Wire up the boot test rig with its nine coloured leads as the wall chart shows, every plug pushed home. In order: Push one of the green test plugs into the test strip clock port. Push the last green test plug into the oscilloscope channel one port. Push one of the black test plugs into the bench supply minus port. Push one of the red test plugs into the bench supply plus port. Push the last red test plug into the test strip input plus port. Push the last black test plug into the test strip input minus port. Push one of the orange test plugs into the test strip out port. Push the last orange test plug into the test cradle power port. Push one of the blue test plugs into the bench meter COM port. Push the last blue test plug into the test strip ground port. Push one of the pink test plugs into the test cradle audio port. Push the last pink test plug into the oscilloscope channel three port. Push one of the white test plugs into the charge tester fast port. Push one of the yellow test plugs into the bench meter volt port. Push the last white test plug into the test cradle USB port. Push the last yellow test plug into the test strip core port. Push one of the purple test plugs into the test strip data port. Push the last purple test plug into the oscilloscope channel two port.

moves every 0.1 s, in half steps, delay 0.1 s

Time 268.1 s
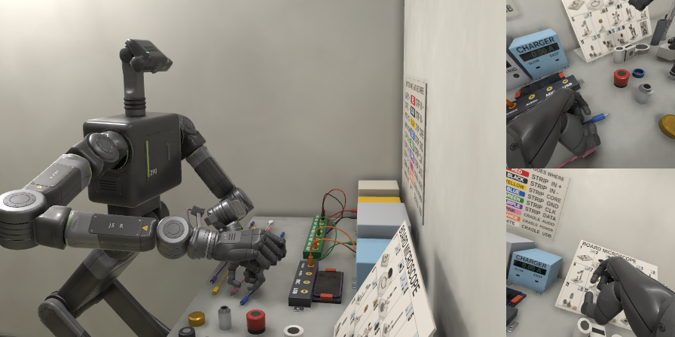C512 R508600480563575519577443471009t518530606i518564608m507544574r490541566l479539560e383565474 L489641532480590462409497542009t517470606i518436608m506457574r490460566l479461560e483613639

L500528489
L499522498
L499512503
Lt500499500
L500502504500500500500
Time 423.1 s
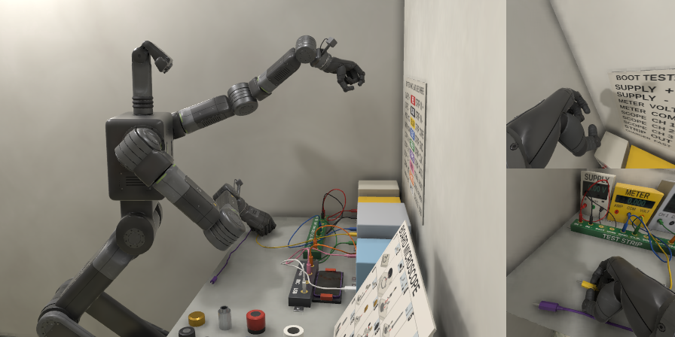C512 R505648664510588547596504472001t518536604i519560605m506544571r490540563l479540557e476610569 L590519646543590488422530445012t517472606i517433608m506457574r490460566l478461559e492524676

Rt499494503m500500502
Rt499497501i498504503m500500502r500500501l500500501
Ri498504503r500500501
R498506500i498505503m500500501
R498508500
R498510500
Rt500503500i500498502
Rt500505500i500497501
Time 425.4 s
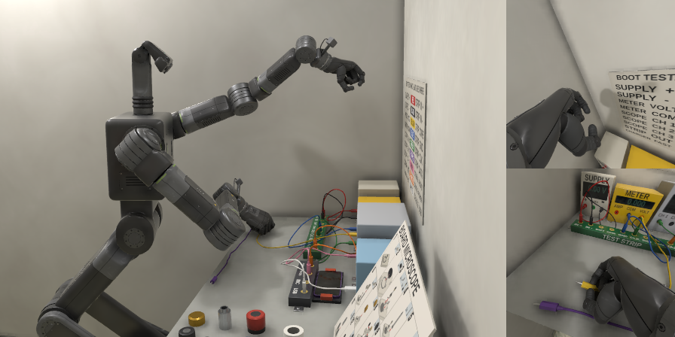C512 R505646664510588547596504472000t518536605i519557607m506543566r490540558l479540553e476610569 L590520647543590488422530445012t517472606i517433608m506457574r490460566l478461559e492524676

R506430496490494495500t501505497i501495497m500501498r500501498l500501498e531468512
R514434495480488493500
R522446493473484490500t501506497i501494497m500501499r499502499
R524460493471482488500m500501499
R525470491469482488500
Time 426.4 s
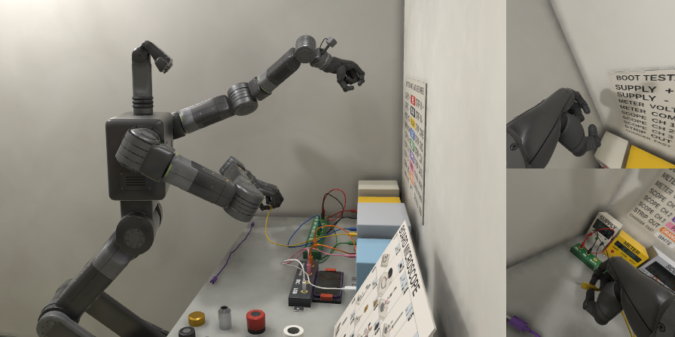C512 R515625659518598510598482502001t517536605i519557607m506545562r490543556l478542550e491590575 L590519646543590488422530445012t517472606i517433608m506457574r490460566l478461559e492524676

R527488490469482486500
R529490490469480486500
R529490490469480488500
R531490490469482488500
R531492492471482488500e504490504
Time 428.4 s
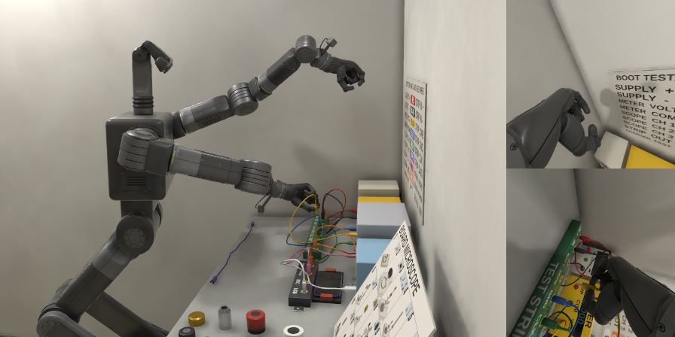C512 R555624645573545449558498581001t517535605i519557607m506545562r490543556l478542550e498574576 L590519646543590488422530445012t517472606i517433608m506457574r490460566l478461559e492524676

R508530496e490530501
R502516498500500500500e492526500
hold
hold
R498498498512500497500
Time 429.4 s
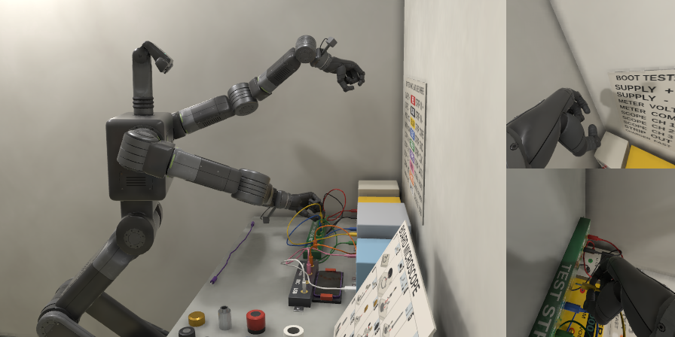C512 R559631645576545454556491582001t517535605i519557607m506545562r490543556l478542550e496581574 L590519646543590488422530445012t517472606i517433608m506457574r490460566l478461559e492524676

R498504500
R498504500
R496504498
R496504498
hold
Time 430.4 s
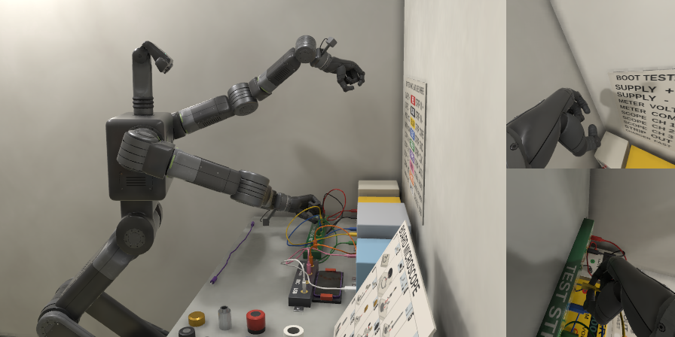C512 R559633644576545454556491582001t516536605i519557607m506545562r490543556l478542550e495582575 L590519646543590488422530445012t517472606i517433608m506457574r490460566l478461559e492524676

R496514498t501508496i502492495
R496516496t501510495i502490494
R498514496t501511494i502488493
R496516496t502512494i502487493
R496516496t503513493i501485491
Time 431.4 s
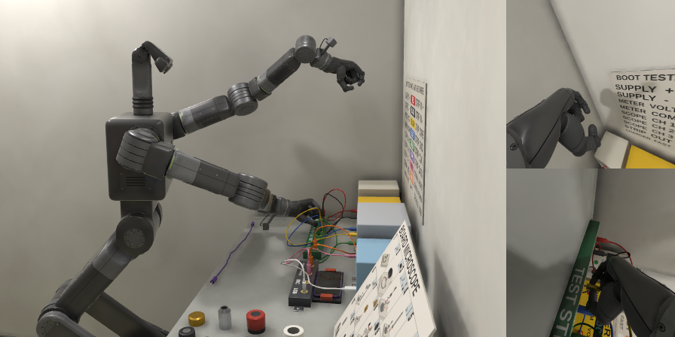C512 R558637644576545454556490582000t513537604i518558607m506545562r490543556l478542550e494585575 L590519646543590488422530445012t517472606i517433608m506457574r490460566l478461559e492524676

R498510494
R500512494
R502512494
R500512494
R500512494
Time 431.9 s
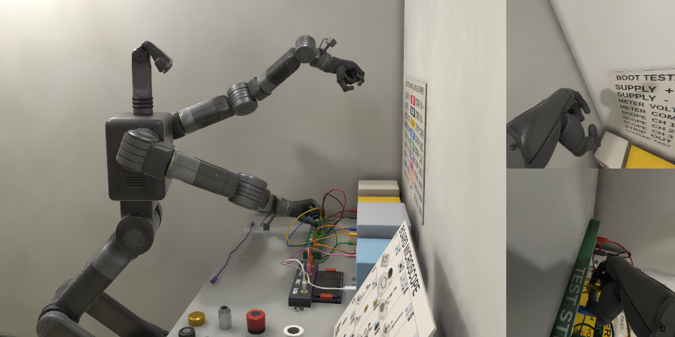C512 R559637644576545454556490582000t513537604i519557607m506545562r490543556l478542550e494585576 L590519646543590488422530445012t517472606i517433608m506457574r490460566l478461559e492524676

hold
Rt507513494
hold
hold
R502512494
R504514492
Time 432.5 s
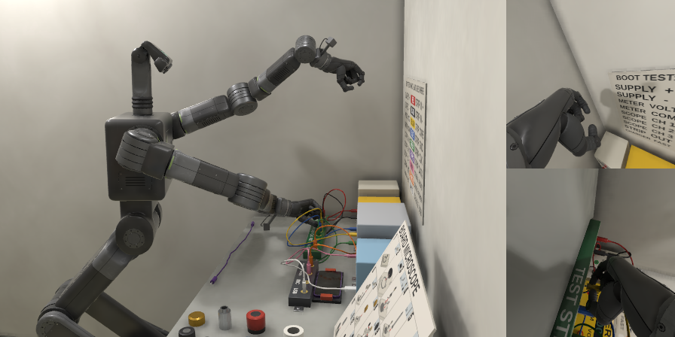C512 R559637644576545454556490582000t513537604i519557606m506545562r490543556l478542550e494585576 L590519646543590488422530445012t517472606i517433608m506457574r490460566l478461559e492524676

R501514490
R499514490
R497514490
R492514492
R492514494
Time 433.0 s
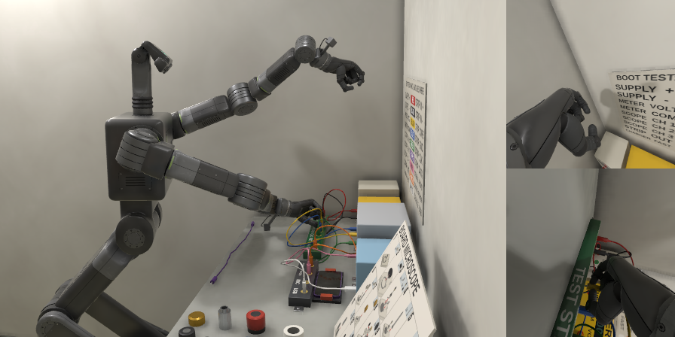C512 R559637644577545454555490583000t513537604i519557606m506545562r490543556l478542550e494585575 L590519647543590488422530445012t517472606i517433608m506457574r490460566l478461559e492524676

R492514498
R494514500
R498510500
R500506500e500496506
R502506498t507513493
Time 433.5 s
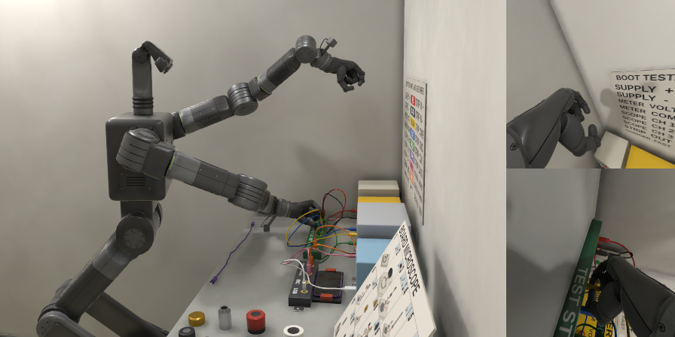C512 R559638644576545454556490582000t514537604i519557607m506545562r490543556l478542550e494585576 L590519646543590488422530445012t517472606i517433608m506457574r490460566l478461559e492524676

R500506496
R498508494
hold
hold
hold
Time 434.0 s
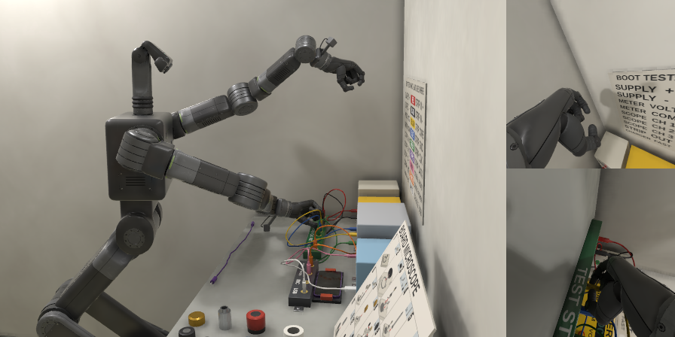C512 R559638644576545454556490582000t514537604i519557606m506545562r490543556l478542550e494585576 L590519646543590488422530445012t517472606i517433608m506457574r490460566l478461559e492524676

R498502498
R500498498t505510495i501489494
R500498500t501504498i500496498
Rt499500500i500501500
R500498498t499499499i500502500
Rt500498501i500502500
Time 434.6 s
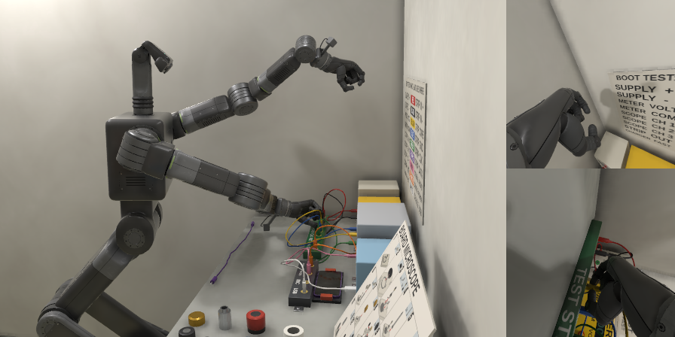C512 R559638644576546454556491582001t514536605i519558606m506545562r490543556l478542550e494584576 L590519646543590488422530445012t517472606i517433608m506457574r490460566l478461559e492524676

Rt500497501i500502500
Rt500496500i500503500
Rt500496500
Rt501498500i500503501m500499502r500499502l500499501
Rm500499503l500499502
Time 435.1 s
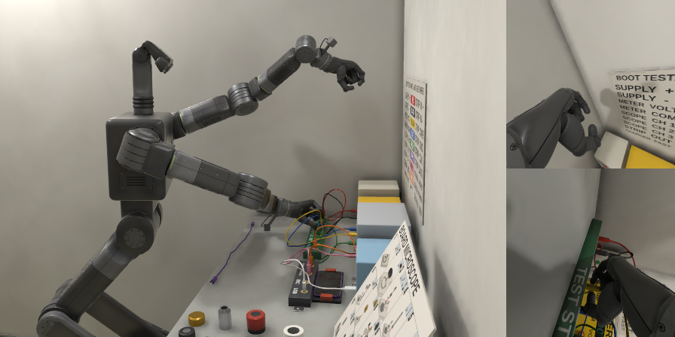C512 R559638644576545454556491582008t514531605i519562606m506545562r490543556l478542550e494584576 L590519646543590488422530445012t517472606i517433608m506457574r490460566l478461559e492524676

Rt502500500
Rm500500502r500500502
Rt502500501m500499505r500500503l501500502
Ri499501500m500500506r500499504l501497503
Rt501499501m500500503r500500504l501498505
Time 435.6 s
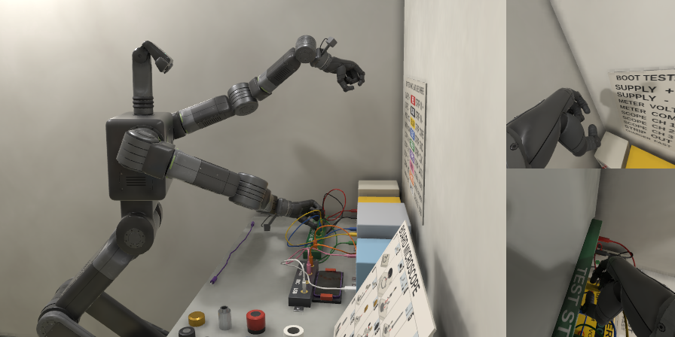C512 R559638644576545454556491582008t516531605i519563607m506543567r490542559l478541553e494584576 L590519646543590488422530445012t517472606i517433608m506457574r490460566l478461559e492524676

R496496500m500500503
R479490511m500500504r500500502l500501503
R460478526e490516505
R448454533502500500500r500500502e492514506
R446436531506502502500m500500501r500500502l501500501e492516504
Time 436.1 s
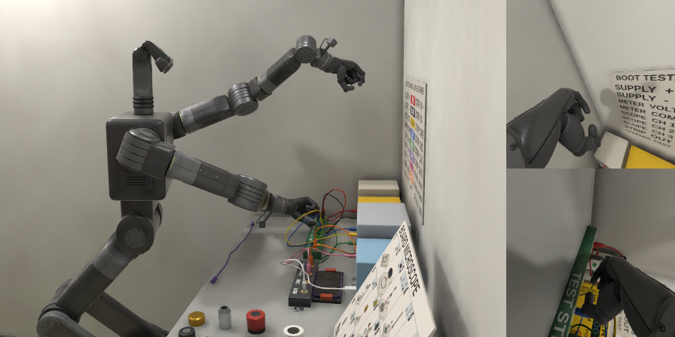C512 R554635648576546454556491582009t517530606i518564607m506543573r490541563l478539558e493586577 L590519646543590488422530445012t517472606i517433608m506457574r490460566l478461559e492524676

R446440529516508509500t501500500m500500501e486524503
R447460523525514513500r500499501
R451474519529514516500r500499501
R453484517531514516500
R453490513531516516500t500503499i500498499m500500499r500500499
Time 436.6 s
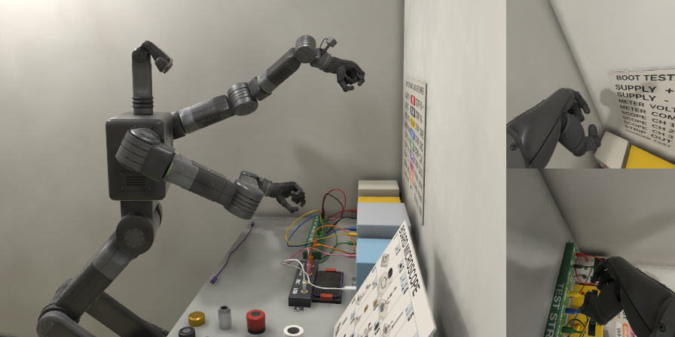C512 R540624655566562458564481574009t518530606i518564607m506543574r490540566l479539559e490591578 L590519647543590488422530445012t517472606i517433608m506457574r490460566l478461559e492524676

R455492513531516516500t500500501i500500501m500500501r500500501e487518509
R457494514531514518500t500502500i500498500m500500499r500500499e498502506
R457494514531514518500t500499501i500500501m500500501r500500501e500498506
R457494512529516516500e502494504
R455496511529516516500e502498504
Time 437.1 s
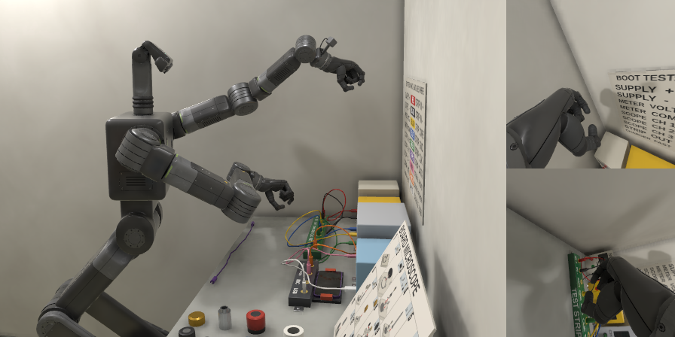C512 R528623659550582471577473558007t518531606i518563608m506543574r490540566l479539559e488594579 L590519646543590488422530445012t517472606i517433608m506457574r490460566l478461559e492524676

R455494511531514518500e504494502
R457496512531514518500e500498500
R459494510529514516500e502496500
R455496509529514518500e500502500
R457496512531514518500e500500498
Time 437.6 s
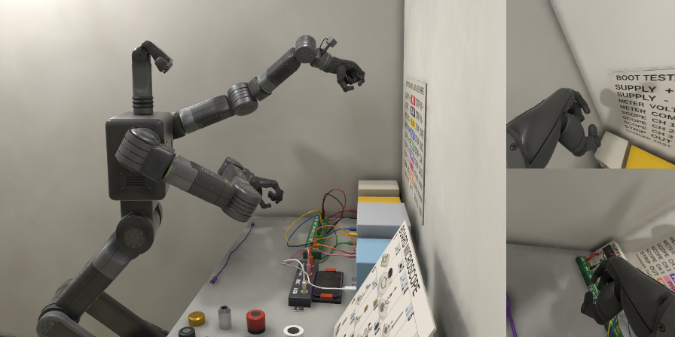C512 R516623663533594490588473538008t518530607i518564608m506543574r490540566l479539559e488593580 L590519646543590488422530445012t517472606i517433608m506457574r490460566l478461559e492524676

R457498512531516518500e498504498
R457496510531516518500e500500496
R455498509529514518500e496508496
R457496510529514516500e490514495
R455500509531514516500e492512496
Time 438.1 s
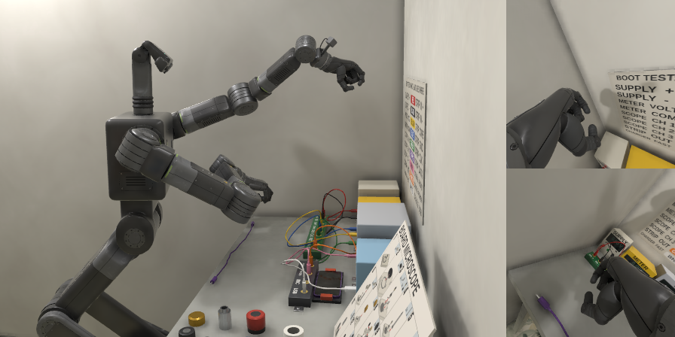C512 R504623667518597515596480519008t518530607i518564608m506543574r490540566l479539559e488594579 L590519646543590488422530445012t517472606i517433608m506457574r490460566l478461559e492524676

R455500509531514516500e488516493
R457504510529514518500e478530495
R459512510529516518500e470540494
R463520510529516516500
R472536506523516513500
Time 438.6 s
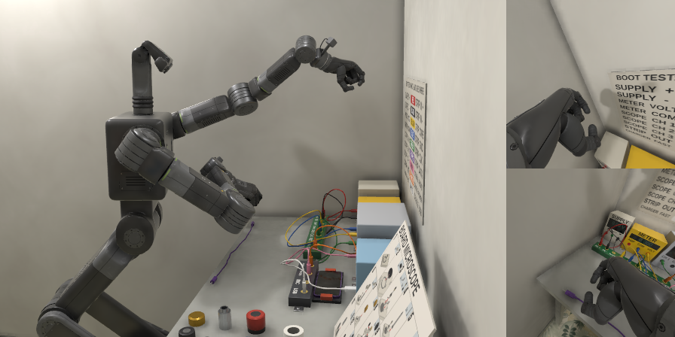C512 R492625671507592540600492500008t518530607i518564608m506543574r490540566l479539559e483601577 L590519647543590488422530445012t517472606i517433608m506457574r490460566l478461559e492524676

R480548505517514511500e455548485
R492550500510508507500
R504542498502504504500
R506524496
hold
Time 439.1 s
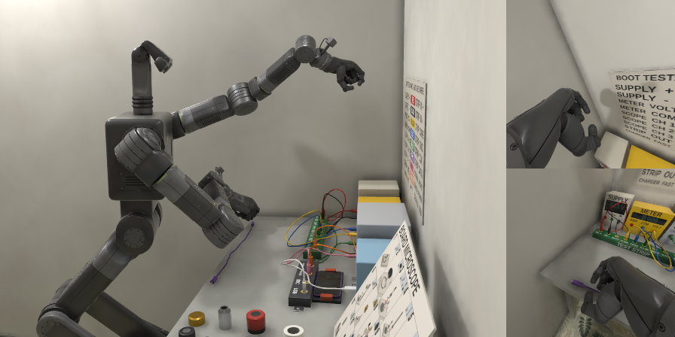C512 R490636672504588548600500491008t518530607i518564608m506543574r490540566l479539559e475610574 L590519646543590488422530445012t517472606i517433608m506457574r490460566l478461559e492524676

hold
hold
R505506510500502500500
R513514523
R518520529500502502500
R518522529502500504500
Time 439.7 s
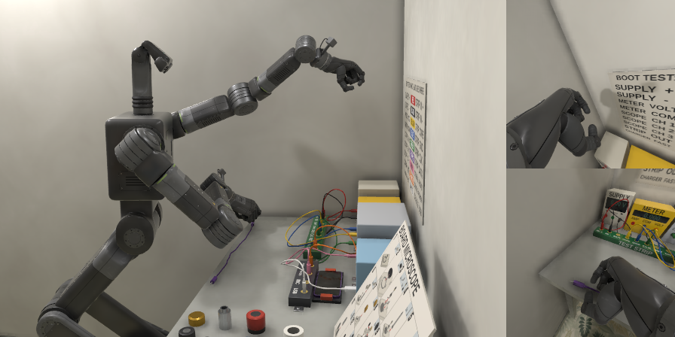C512 R491638674504588548600500490008t518530607i518564608m506543574r490540566l479539559e474611576 L590519646543590488422530445012t517472606i517433608m506457574r490460566l478461559e492524676

R517526523e501498516
R511530517e499498512
R506526508500500500500
R500522502
R498512498
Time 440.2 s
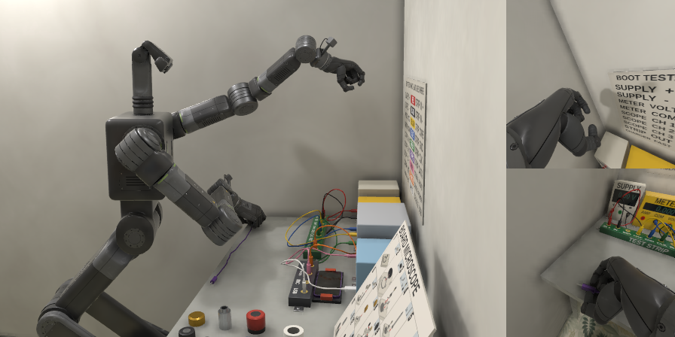C512 R495646680502587548600503491008t518530607i518564608m506543574r490540566l479539559e473610580 L590519646543590488422530445012t517472606i517433608m506457574r490460566l478461559e492524676

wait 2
R498502498
R498504498
R498508498
hold
R498510498t500503500i500498501
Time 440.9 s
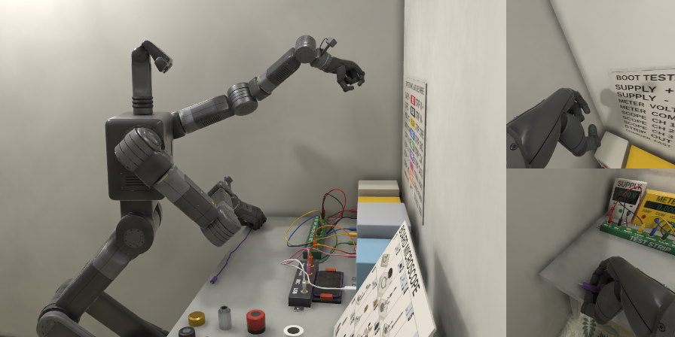C512 R496647680503587549600502490008t518530607i518563607m506543574r490540566l479539559e472611580 L590519646543590488422530445012t517472606i517433608m506457574r490460566l478461559e492524676

Rt499505500i500496501
hold
Ri500496501
R494512498i500496501
Rt499502500i500496501
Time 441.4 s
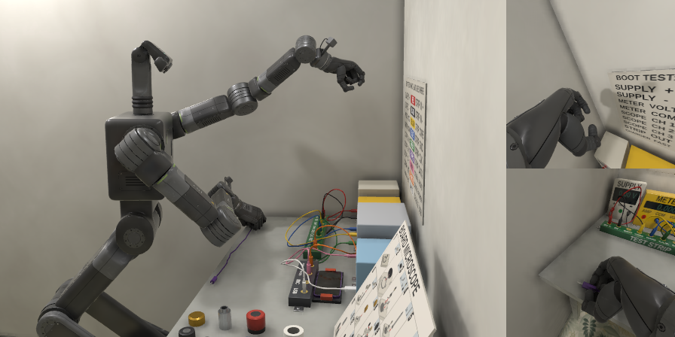C512 R496647680503587549600502490003t518534606i518560607m506543574r490540566l479539559e472611580 L590519646543590488422530445012t517472606i517433608m506457574r490460566l478461559e492524676

Rt500501499i500497499r500500499
R496510498t501508496i502491496m500500497r500500497l500500498
Rt502515492i503486492
R496510498t501516491i503486492m500500497r500500497l501500497
Rm500500497r500500497
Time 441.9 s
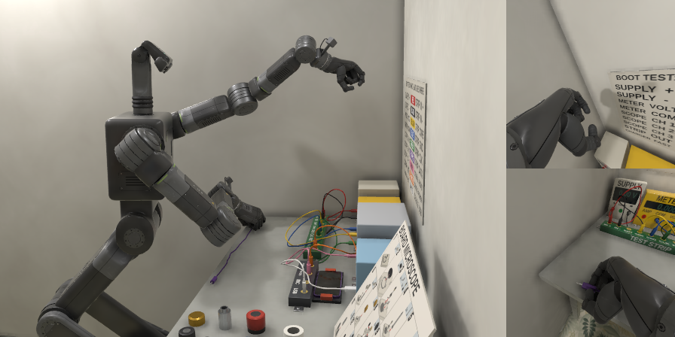C512 R496648680503587549600502491000t518535605i519557606m506543572r490540564l479539558e472611580 L590519646543590488422530445012t517472606i517433608m506457574r490460566l478461559e492524676

Rm500500497r500500497l501501498
Rm500500497r500500497l500500498
Rm500500497r500500497l500500498
hold
R498496500500500500500i503486492m500500497r500501497l500501498
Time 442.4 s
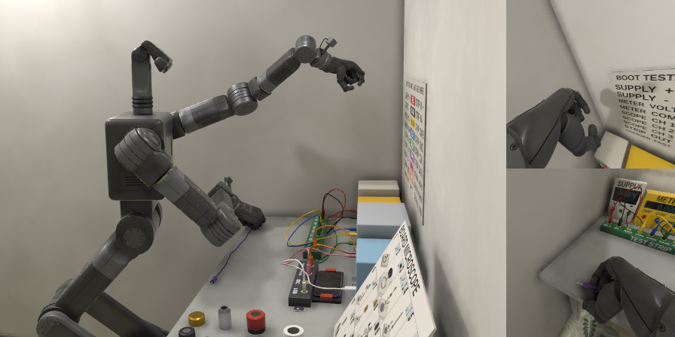C512 R496648680503587549600502491000t518536605i519557606m507543568r490540560l479540554e472611580 L590519646543590488422530445012t517472606i517433608m506457574r490460566l478461559e492524676

R496482498500502502500
R496466498
R498446494498498500500t501511494i502489494m500501498r500501498l500501498e524478503
R503434490494496498500t500506497i501493497m500501498e546456503
R511432477484492493500t501506497e552448499
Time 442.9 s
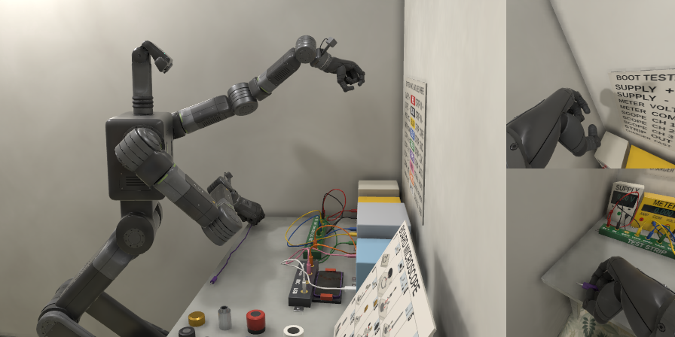C512 R496641680503588548599502490000t518536605i519557607m507544564r490541557l478541552e474609580 L590519647543590488422530445012t517472606i517433608m506457574r490460566l478461559e492524676

R518438463477488489500m500501499r499502499l500501500e547450493
R523454455471484486500t501509496i502491495
R525472453469484486500t501510495i502490494
R525480453469484486500t501509495i502490495
R525482453471484486500t501506497i501493497
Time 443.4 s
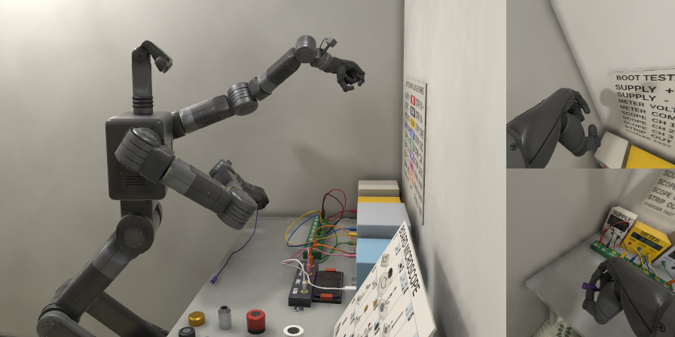C512 R501628670508595529600491502000t518536606i519557607m507545562r490543555l478542551e486597578 L590519646543590488422530445012t517472606i517433608m506457574r490460566l478461559e492524676

R523484453471484484500
R523486453469484484500e527460478
R523486453469484486500e527456478
R525486453469484486500
R527488453469484486500
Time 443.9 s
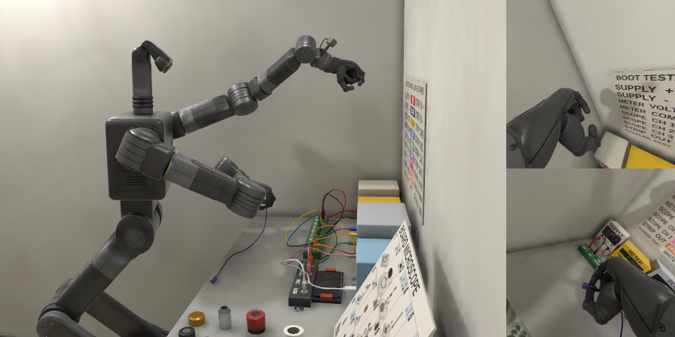C512 R508625656519598504596481521001t518535606i519557607m507545562r490543555l478542551e493587572 L590519646543590488422530445012t517472606i517433608m506457574r490460566l478461559e492524676

R527490453469484486500
R529490452471484486500
R531492452471484484500e510476469
R531494452469482484500
R533496452469482486500
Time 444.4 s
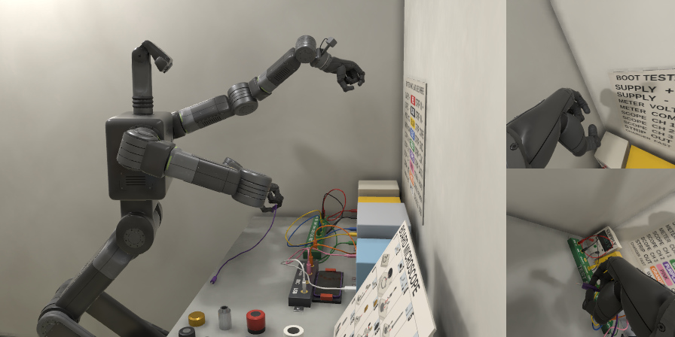C512 R517622643533592480588477541001t518535606i519557607m507545562r490543555l478542551e497579565 L590519646543590488422530445012t517472606i517433608m506457574r490460566l478461559e492524676

R535498452471484486500
R537500450471484484500
R537500450471484484500
R539502450469484484500e508466470
R539502450469484486500e506466472
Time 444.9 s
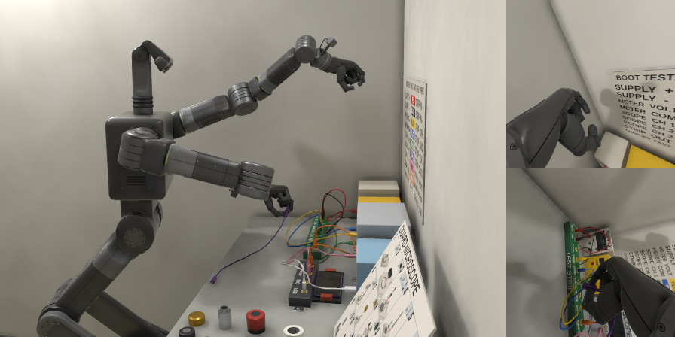C512 R528622629549578462577480560001t518535606i519557607m507545562r490543555l478542551e499571556 L590519646543590488422530445012t517472606i517433608m506457574r490460566l478461559e492524676

R539502450469484486500e502470470
R539502450471484484500e500472468
R539504448471484484500
R539504450471484486500
R539506452473484486500
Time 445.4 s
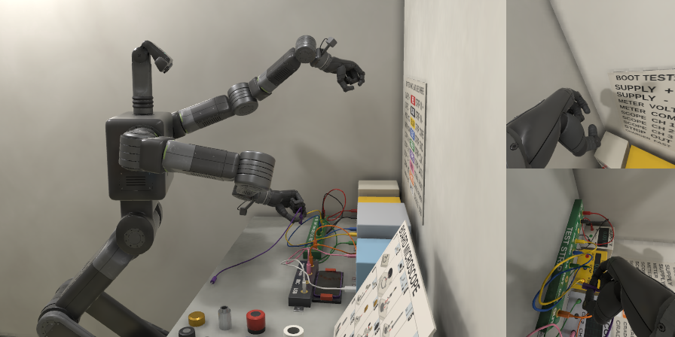C512 R539622615566558451565490576001t518535606i519557607m507545562r490543555l478542551e500563548 L590519646543590488422530445012t517472606i517433608m506457574r490460566l478461559e492524676

R532518462479488489500
R528532470482492491500e498502494
R519536483
R510530495
R502518500500498500500
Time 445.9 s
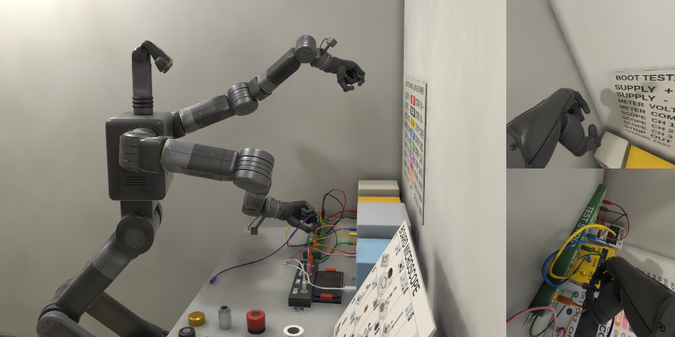C512 R548628605575542449557499582001t518535606i519557607m507545562r490543555l478542551e499563544 L590519646543590488422530445012t517472606i517433608m506457574r490460566l478461559e492524676

hold
hold
hold
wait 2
R504500498
R508502496
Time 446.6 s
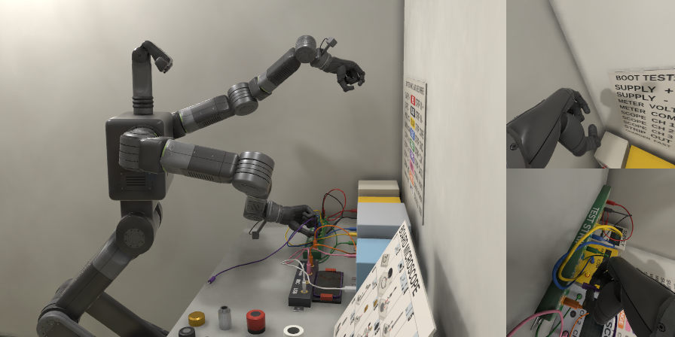C512 R549631605575542450556499583001t518535606i519557607m507545562r490543555l478542551e499564544 L590519646543590488422530445012t517472606i517433608m506457574r490460566l478461559e492524676

R504506498
R500508500
hold
R498500504t501506498i502493495
R497498514
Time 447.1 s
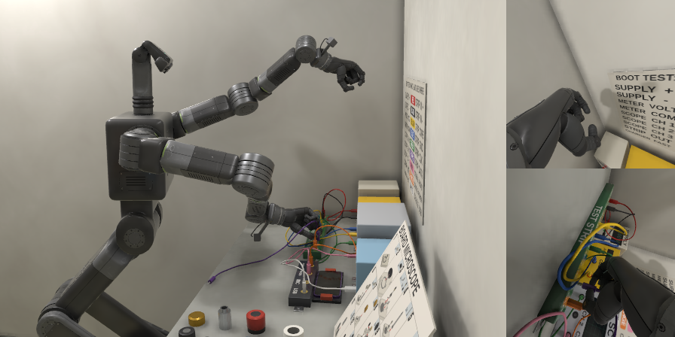C512 R550632604575542450556499583001t518535606i519557607m507545562r490543555l478542551e498565544 L590519646543590488422530445012t517472606i517433608m506457574r490460566l478461559e492524676

R494498526
R494498534
R492498538e506504536
R494494536
R494490530t500508496i500493497
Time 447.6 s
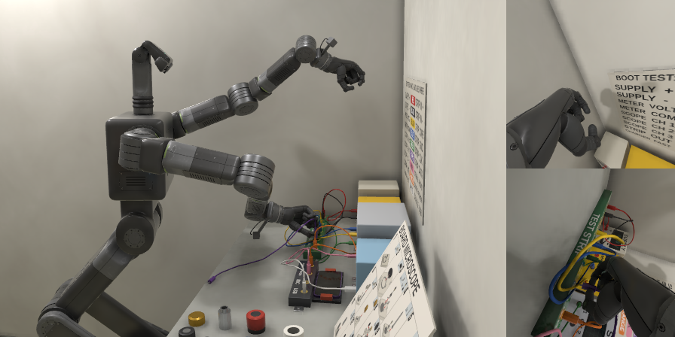C512 R549633611575542450556499583001t518535606i520557607m507545562r490543555l478542551e499567550 L590519646543590488422530445012t517472606i517433608m506457574r490460566l478461559e492524676

R495484512
R500476492
R504484474
R502498466
R502504466
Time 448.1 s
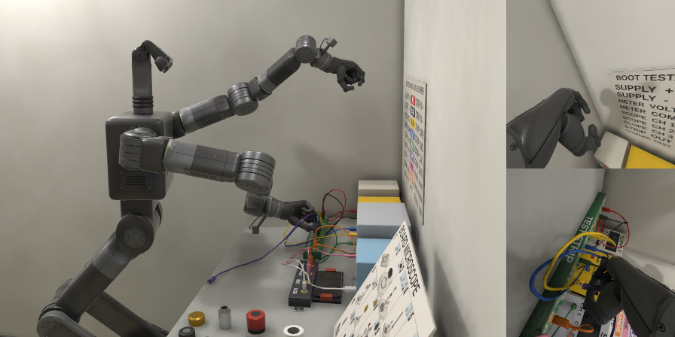C512 R549629612575542450556499583001t517535606i519557607m507545562r490543555l478542551e500565550 L590519646543590488422530445012t517472606i517433608m506457574r490460566l478461559e492524676

R502504470e497494482
R501502482
hold
hold
hold
hold
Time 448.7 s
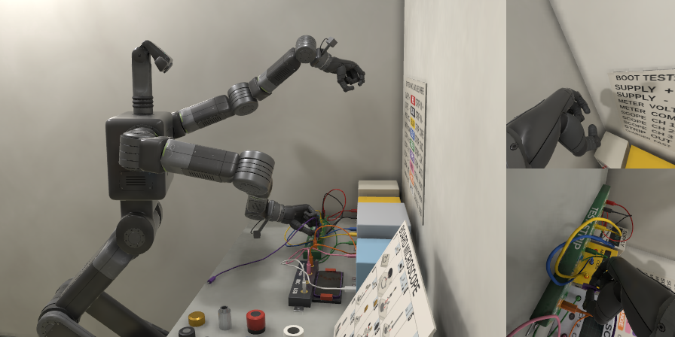C512 R550630606575542450556499583001t517535606i519557607m507545562r490543555l478542551e499564545 L590519646543590488422530445012t517472606i517433608m506457574r490460566l478461559e492524676

R496502498508500498500
R494504496514500497500
R496506498510500499500
R498506500504500498500
R498506502
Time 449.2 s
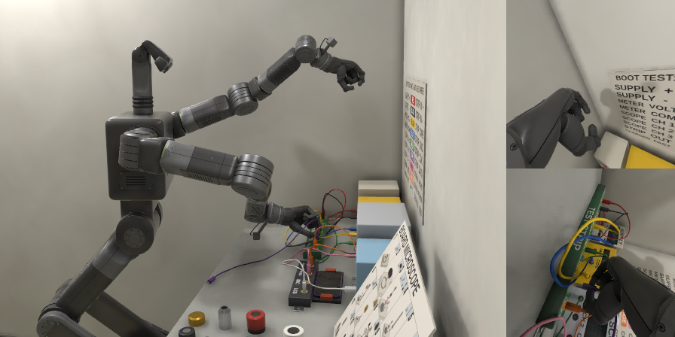C512 R550632606576545453556493583001t517535606i519557607m507545562r490543555l478542551e498566543 L590519646543590488422530445012t517472606i517433608m506457574r490460566l478461559e492524676

R498506502
R498504500500500500500
R498504500
hold
R498500500
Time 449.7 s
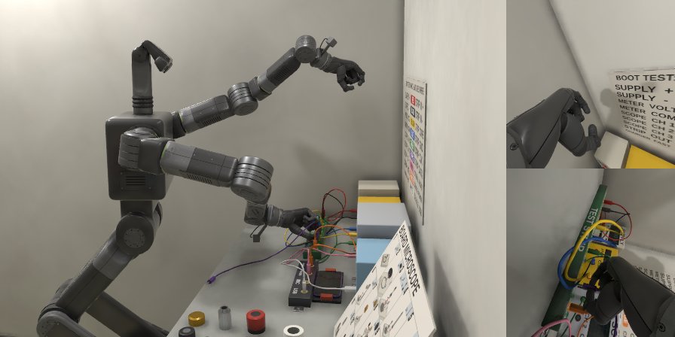C512 R549634606576545453556492582001t517535606i519557607m507545562r490543555l478542551e498567544 L590519646543590488422530445012t517472606i517433608m506457574r490460566l478461559e492524676

hold
hold
Rt502509496i502491496
R498500500t502512494i502489494
R498504500t503513493i503487493
R498510498t503515492i503486492
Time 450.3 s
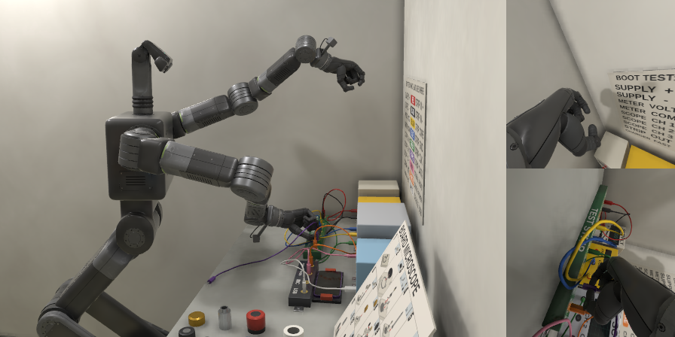C512 R549634606576545453556492583000t517536606i518557607m507545562r490543555l478542551e498567544 L590519646543590488422530445012t517472606i517433608m506457574r490460566l478461559e492524676

R496512498t503516491i503485491
R496514498
R496514498
R496516498i503485490
R496518496
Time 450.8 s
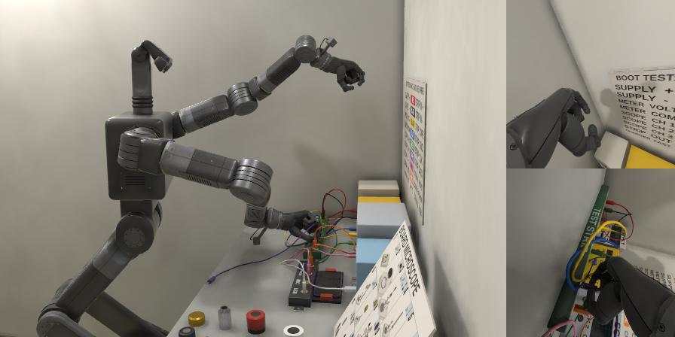C512 R549636606576544453556492582000t516536605i519557608m507545562r490543555l478542551e497569544 L590519646543590488422530445012t517472606i517433608m506457574r490460566l478461559e492524676

R496518496
R494518496
R496512496
hold
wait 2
R498504500
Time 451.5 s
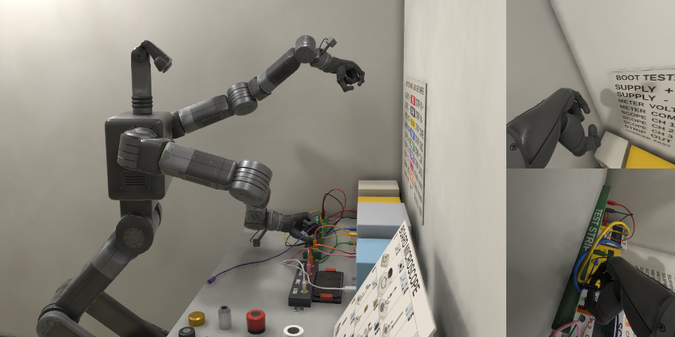C512 R549637606576544453556491582000t516536605i519557607m507545562r490543555l478542551e497570544 L590519646543590488422530445012t517472606i517433608m506457574r490460566l478461559e492524676

R500498500i503485491e504492506
R500498502t503511495i502490494m500499503r500499502l501499502
R500498502t502502499i500500498m500498507r500498506
Rt501494502i499507500m500500508r500498509l501497507
Rt501493501i499508501m500500509r500498507l500498504
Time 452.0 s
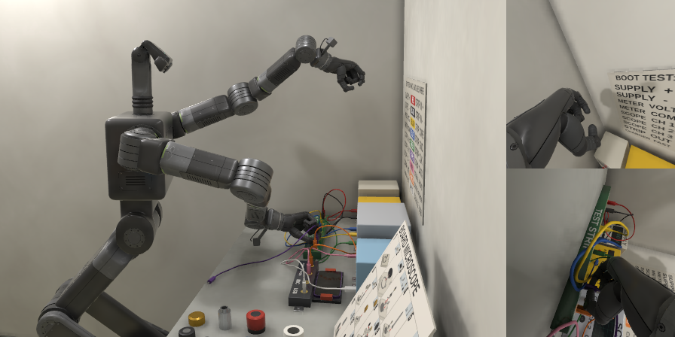C512 R549637606576545453556492582000t516536606i519557607m507544565r490542558l478541552e497569544 L590519646543590488422530445012t517472606i517433608m506457574r490460566l478461559e492524676

Rt501493501i499507502r500499505
Rt500497500i499503501r500500502l500500502
Rt501500500i499500500l501499502
Rt500501500i500499500l501500502
Rl501500502
Rl500500501
